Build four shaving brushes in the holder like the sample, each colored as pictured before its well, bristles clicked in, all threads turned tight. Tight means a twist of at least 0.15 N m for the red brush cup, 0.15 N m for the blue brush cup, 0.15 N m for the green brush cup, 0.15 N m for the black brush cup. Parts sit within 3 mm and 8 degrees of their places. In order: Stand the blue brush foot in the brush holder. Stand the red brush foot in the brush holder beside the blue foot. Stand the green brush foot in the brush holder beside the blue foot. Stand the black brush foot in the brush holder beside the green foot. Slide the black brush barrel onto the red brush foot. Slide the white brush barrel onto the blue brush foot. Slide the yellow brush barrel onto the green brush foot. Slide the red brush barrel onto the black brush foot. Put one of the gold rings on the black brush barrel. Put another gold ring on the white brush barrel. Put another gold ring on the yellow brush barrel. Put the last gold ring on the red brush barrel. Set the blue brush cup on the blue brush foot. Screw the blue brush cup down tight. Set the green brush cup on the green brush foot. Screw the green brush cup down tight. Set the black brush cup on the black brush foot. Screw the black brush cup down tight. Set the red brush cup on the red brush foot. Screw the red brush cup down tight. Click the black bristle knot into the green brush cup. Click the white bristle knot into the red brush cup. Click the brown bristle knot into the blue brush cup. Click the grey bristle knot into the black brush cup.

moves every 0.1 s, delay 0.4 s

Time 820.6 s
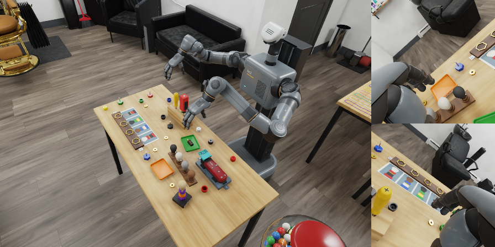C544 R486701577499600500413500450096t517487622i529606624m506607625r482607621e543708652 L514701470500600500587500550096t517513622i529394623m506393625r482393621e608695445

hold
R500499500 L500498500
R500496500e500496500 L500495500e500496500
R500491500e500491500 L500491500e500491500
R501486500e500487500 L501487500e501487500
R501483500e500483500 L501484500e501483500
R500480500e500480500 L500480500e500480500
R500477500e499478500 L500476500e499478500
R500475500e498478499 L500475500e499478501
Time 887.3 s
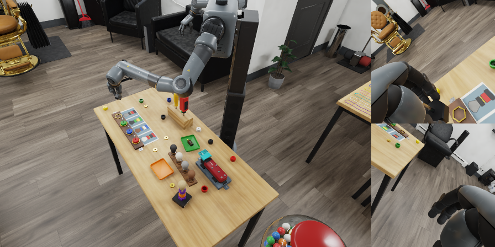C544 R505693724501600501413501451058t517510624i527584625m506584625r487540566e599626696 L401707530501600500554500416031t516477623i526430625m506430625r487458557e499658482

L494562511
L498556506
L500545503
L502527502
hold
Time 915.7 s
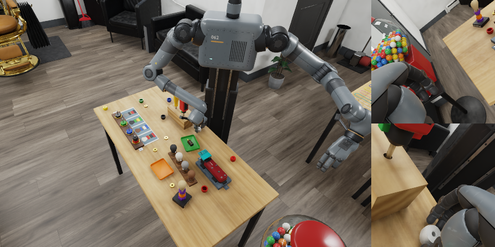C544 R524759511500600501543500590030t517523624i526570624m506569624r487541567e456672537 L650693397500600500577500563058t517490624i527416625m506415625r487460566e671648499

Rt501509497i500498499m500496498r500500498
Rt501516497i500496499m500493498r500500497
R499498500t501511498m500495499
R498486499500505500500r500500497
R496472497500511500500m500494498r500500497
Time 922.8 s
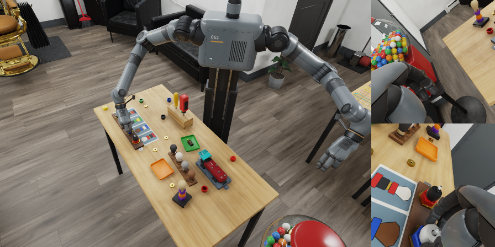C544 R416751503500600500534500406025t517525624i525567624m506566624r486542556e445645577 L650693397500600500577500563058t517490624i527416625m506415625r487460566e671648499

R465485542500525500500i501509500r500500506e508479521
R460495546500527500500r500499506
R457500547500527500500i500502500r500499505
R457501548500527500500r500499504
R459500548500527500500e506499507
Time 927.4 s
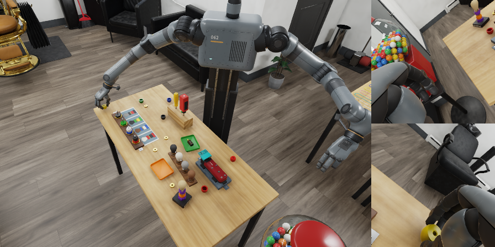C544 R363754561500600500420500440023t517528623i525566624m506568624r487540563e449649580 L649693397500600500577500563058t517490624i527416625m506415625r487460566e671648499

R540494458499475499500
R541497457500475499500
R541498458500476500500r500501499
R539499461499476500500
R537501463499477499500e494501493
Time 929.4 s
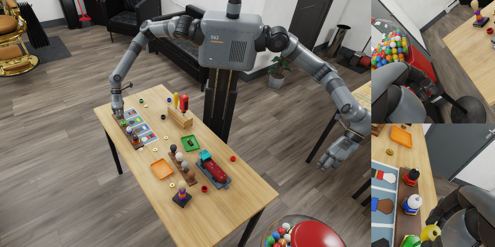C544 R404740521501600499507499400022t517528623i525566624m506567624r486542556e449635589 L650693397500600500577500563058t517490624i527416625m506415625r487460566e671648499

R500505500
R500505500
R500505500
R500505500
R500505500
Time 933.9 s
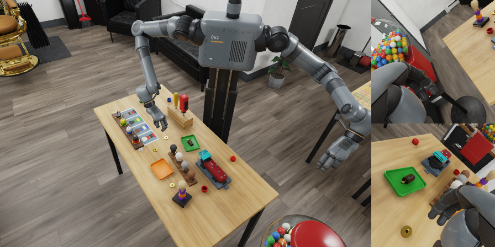C544 R468738495500600501570501428052t516512624i527581624m506581624r487540566e440630578 L650693397500600500577500563058t517490624i527416625m506415625r487460566e672648499

R556500476500483499500
R555500477500483500500e515540466
R555499478500483500500e518538463
R555499478500484499500
R556500477500484499500
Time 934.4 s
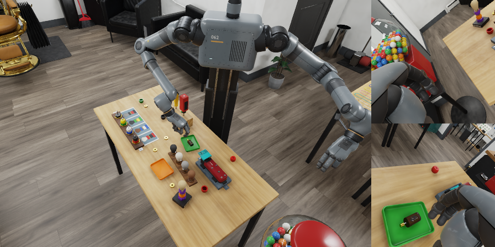C544 R498738483500600500588500453052t516512624i527581624m506581624r487540566e443650567 L650693397500600500577500563058t517490624i527416625m506415625r487460566e672648499

R555500477500483499500
R555500477500483499500
R555500477499484500500
R555502477499484500500
R554506478500483499500
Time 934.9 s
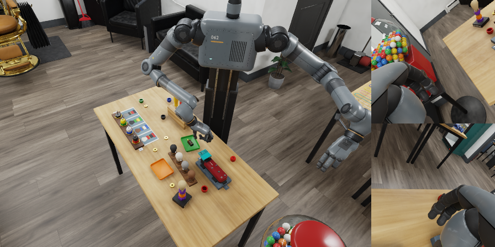C544 R529738470499600501599501483052t516512624i527581624m506581624r487540566e453670545 L650693397500600500577500563058t517490624i527416625m506415625r487460566e672648499

R551514479500484499500
R546521481499485500500
R531526487499487500500
R515525493500491499500
R505516498500496499500
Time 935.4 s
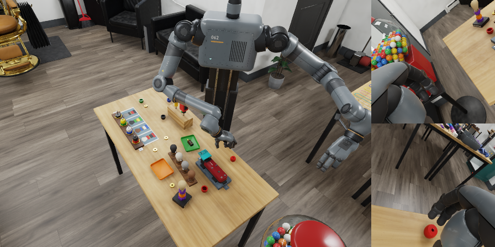C544 R558740458500600501599500515052t516512624i527581624m506581624r487540566e471677516 L650693397500600500577500563058t517490624i527416625m506415625r487460566e672648499

R500505500
R498500500499500500500
R499500500
Rt500503500i500497500m500497500
R501504501t500505500i500495500m500495500
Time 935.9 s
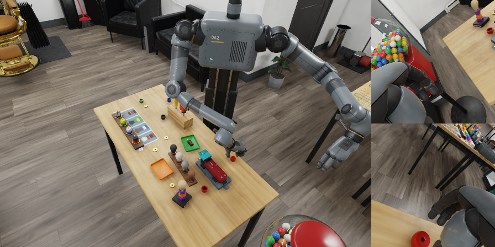C544 R571751453499600501595500532052t516512624i527581624m506581624r487540566e489676502 L650693397500600500577500563058t517490624i527416625m506415625r487460566e672648499

R501508501500500499500t500501500i500499500m500499500
R500513501t500505500i500498500m500498500
R500516500t500502500m500498500
R500514500t500504500i500498500
R500509500t501509498i500494499m500495499r500500498
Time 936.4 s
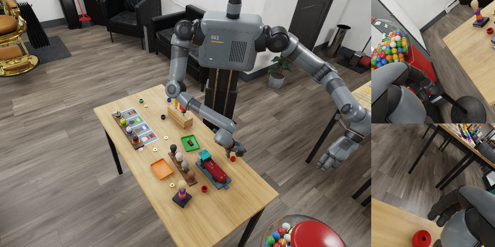C544 R570752453499600500595501532048t517514624i526579625m506579624r487540566e489676502 L650693397500600500577500563058t517490624i527416625m506415625r487460566e672648499

R500505500t500499500i500499500m500500501r500500501
Rt500497500m500501500r500500501
Rr500500501
Rt500498500
Rt500503500i500498500m500497500
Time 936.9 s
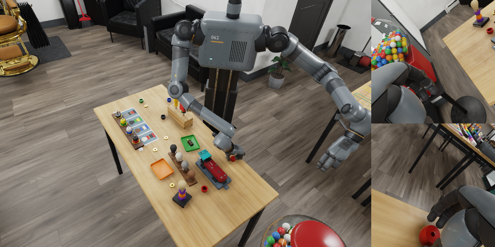C544 R571759453500600500595500532039t517520623i526575624m506575624r487540566e492677502 L650693397500600500577500563058t517490624i527416625m506415625r487460566e672648499

R500499501500499500500t500505500i500496500m500496500
R500499501500498500500t500505500i500496500m500496500
Rt500504500i500496500m500496500
R501500500500500500500t500504500i500496500m500496500
R500500500500501500500i500496500m500496500
R500500500t500504500i500496500m500496500
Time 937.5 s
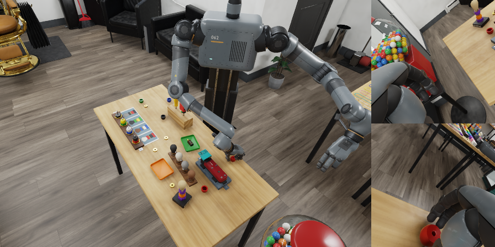C544 R571759453500600500594500533037t517520623i526574624m506574624r487540567e493677502 L650693397500600500577500563058t517490624i527416625m506415625r487460566e672648499

R500500500500501500500t500504500i500496500m500496500
R500500500t500499500i500495500m500501500
Rt500505499i500498499m500498499
Rt501511497i500497498m500496498r500500497
Rt501512497i500497499
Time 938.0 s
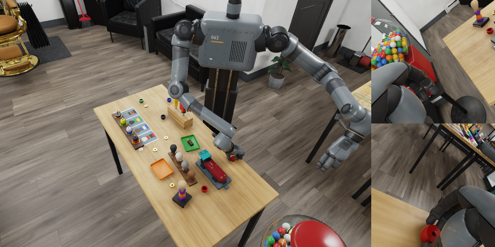C544 R571759453500600500594500533027t517525624i525568625m506568624r487540567e493677502 L650693397500600500577500563058t517490624i527416625m506415625r487460566e672648499

R500497500r500500497
R498485501500502500500i500495499m500494498r500500497
R495472503500505500500r500500497
R483463509500509500500t501510498r500500497
R470460515500511500500t501512497i500495499m500493498r500500497e458503532
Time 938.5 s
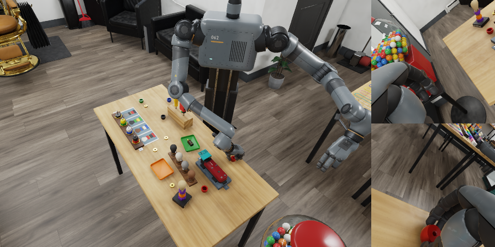C544 R571759453500600500595500533024t517527623i525566624m506568624r487540564e493677502 L650693397500600500577500563058t517490624i527416625m506415625r487460566e672648499

R457468522500512500500t501513497i500494499
R450479525500513500500t501514497m500492498r500501497
R446488527501513500500i499493498
R446493527501513500500
R445497527501513501500t501514496r500501499
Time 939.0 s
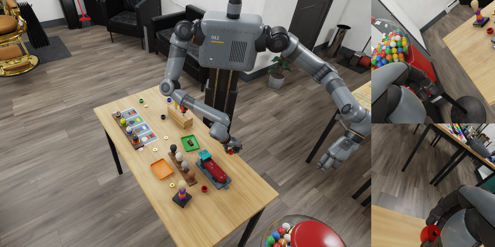C544 R564744457500600499598500521023t517527623i525566624m506567624r487540560e479678510 L650693397500600500577500563058t517490624i527416625m506415625r487460566e672648499

R445499527500513501500
R445500527500513500500
R444500527501513500500e475467547
R444500527501513500500
R445500527500513501500
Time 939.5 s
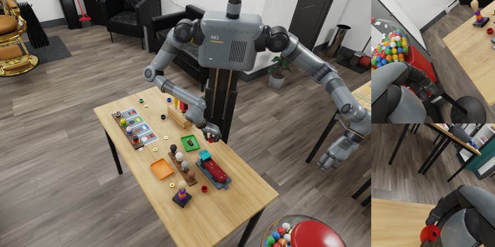C544 R535737471500600499600500496023t517527623i525566624m506567624r487541557e456672536 L650693397500600500577500563058t517490624i527416625m506415625r487460566e671648499

R445500527500513501500
R445500526500513500500
R445500526500513500500
R445500526501513501500e491454515
R446500526501513501500
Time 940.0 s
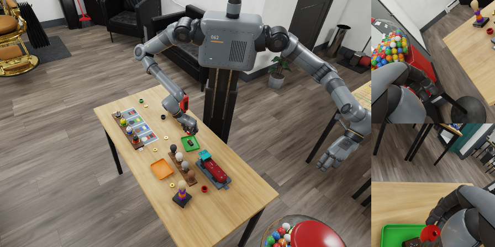C544 R505737485500600499596500472023t517527623i525566624m506567625r487542557e442652561 L650693397500600500577500563058t517490624i527416625m506415625r487460566e671648499

R444500527500514500500
R445500526500513500500
R446499526501513500500
R445499527501513500500
R445500527500513501500
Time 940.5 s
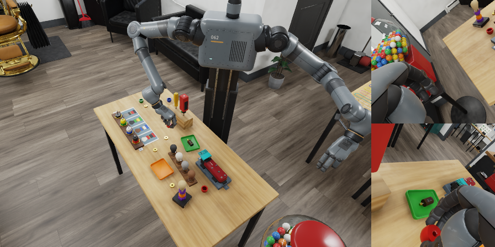C544 R475736500500600500586500449023t517527623i525566624m506567625r487542557e435626571 L650693397500600500577500563058t517490624i527416625m506415625r487460566e671648499

R445500527500513501500
R445500527500513500500e514508518
R446500526500513500500e509509510
R445500526501513500500e507511506
R444499526501513500500e504512502
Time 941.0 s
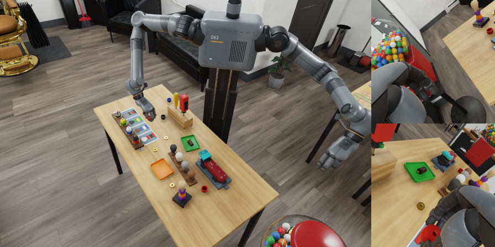C544 R445736514500600499571499430023t517527623i525566624m506567625r487542557e441620583 L650693397500600500577500563058t517490624i527416625m506415625r487460566e672648499

R445499526500513501500e501514498
R446501525500513501500e500516494
R449503524501512501500e497519489
R461507519501510500500e495519486
R474511513500507500500e496517486
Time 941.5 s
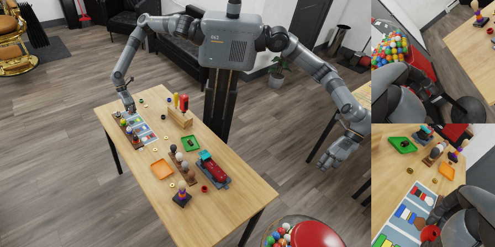C544 R415736529501600500551499414023t517527623i525566624m506567625r487542557e447626589 L650693397500600500577500563058t517490624i527416625m506415625r487460566e671648499

R487508506500504501500e498510492
hold
R500500500
hold
R500500500
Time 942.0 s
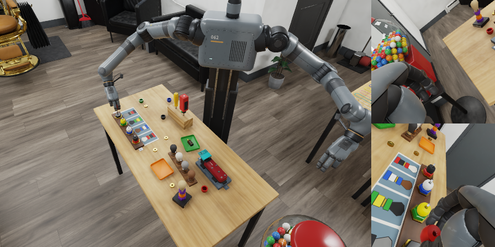C544 R393738539501600499534499406023t517527623i525566624m506567625r487542557e445636584 L650693397500600500577500563058t517490624i527416625m506415625r487460566e671648499

R500502500
R500503500501500500500
R500504500
R500503499
R501504500
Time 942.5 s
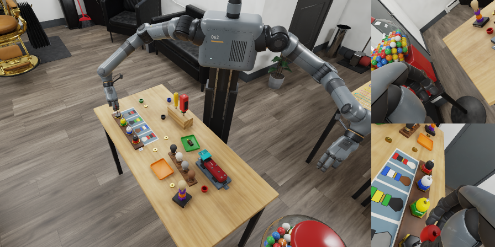C544 R391739540500600499532499405023t517527623i525566624m506567625r487542557e445637583 L650693397500600500577500563058t517490624i527416625m506415625r487460566e671648499

R500505500
R500505500
R500505500m500491497r500501500
R500505500
R500505500
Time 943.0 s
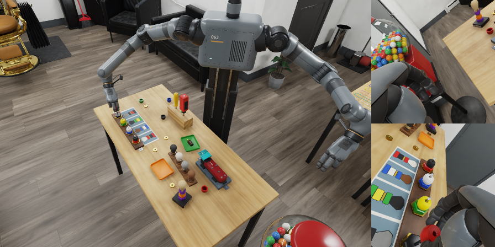C544 R391741540500600500532500405023t517527623i525566624m506567625r487542557e445638582 L650693397500600500577500563058t517490624i527416625m506415625r487460566e671648499

R500505500
R500505500
R500505500
R500505500
R500505500
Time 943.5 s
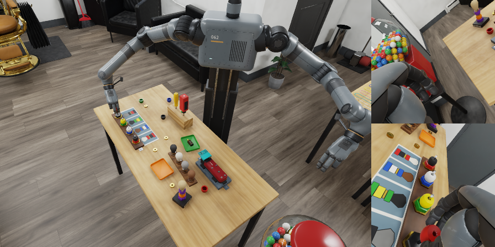C544 R391744540500600500532500405023t517527623i525566624m506567624r486543557e445641580 L650693397500600500577500563058t517490624i527416625m506415625r487460566e671648499

R500505500
R500505500
R500505500
R500505501
R500505501
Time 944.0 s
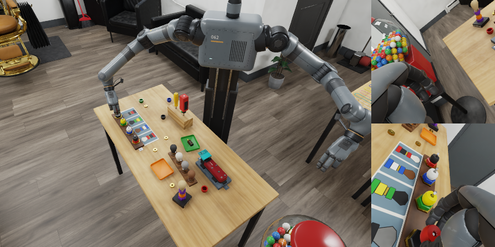C544 R391747540500600500532500405023t517527623i525566624m506567624r486543557e446643579 L650693397500600500577500563058t517490624i527416625m506415625r487460566e671648499

R500505500
R500505499
R500505500
R500505500500500501500
R500506500
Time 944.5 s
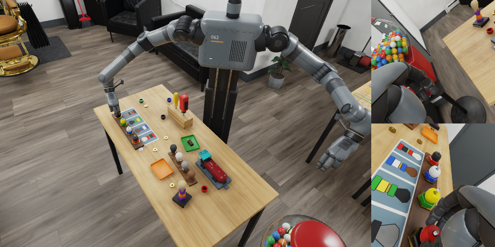C544 R391750540500600500532500405023t517527623i525566624m506567624r486543557e446646577 L650693397500600500577500563058t517490624i527416625m506415625r487460566e671648499

R500500500500500500500
Rt500515496i500495499
hold
hold
hold
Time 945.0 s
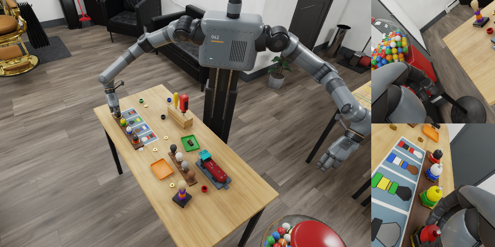C544 R391752540499600500532500405023t517526623i525565624m506566624r486543557e446648575 L650693397500600500577500563058t517490624i527416625m506415625r487460566e671648499

hold
Rt501512497i500496499m500493497
Rt500505499i500498500m500497499
R499500501500499500500t500499500i500501500m500501500
R499498501t500499500i500501500m500501500
